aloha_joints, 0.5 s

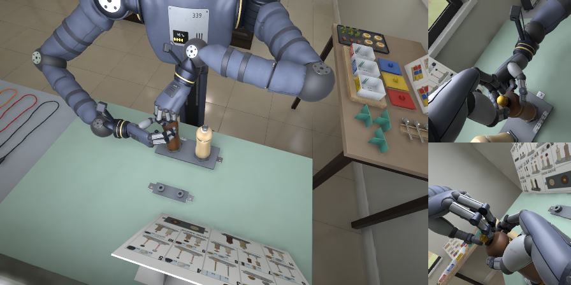R joints 17 55 -53 110 154 -38 -22, 348 -56 150, -50 86 0, 86 50 1, 47, tips 15 13 124, 24 75 125, 7 75 125, -10 43 56, -22 41 51. L joints 87 20 -94 134 49 -77 76, 345 -54 186, 0 -1 -100, -73 68 0, 24, tips 15 -27 124, 24 -66 125, 6 -66 125, -10 -40 66, -22 -39 60. Torso joints 768. Base. Camera 788 42 711, -55 8 -83, 1 100 9
[1.526, 0.354, -1.642, 2.337, 0.857, -1.339, 1.321, 0.25, 0.015, -0.027, 0.124, 0.024, -0.066, 0.125, 0.006, -0.066, 0.125, -0.010, -0.040, 0.066, -0.022, -0.039, 0.060, 0.296, 0.959, -0.916, 1.926, 2.689, -0.668, -0.384, 0.48, 0.015, 0.013, 0.124, 0.024, 0.075, 0.125, 0.007, 0.075, 0.125, -0.010, 0.043, 0.056, -0.022, 0.041, 0.051, 0.768, 0.000, 0.000, 0.000]

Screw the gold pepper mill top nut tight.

[1.527, 0.357, -1.642, 2.335, 0.863, -1.325, 1.300, 0.12, 0.015, -0.034, 0.124, 0.024, -0.058, 0.125, 0.006, -0.059, 0.125, -0.010, -0.040, 0.065, -0.021, -0.039, 0.060, 0.297, 0.960, -0.918, 1.926, 2.688, -0.667, -0.381, 0.33, 0.018, 0.047, 0.116, 0.022, 0.058, 0.122, 0.006, 0.058, 0.119, -0.010, 0.042, 0.056, -0.021, 0.041, 0.051, 0.767, 0.000, 0.000, 0.000]
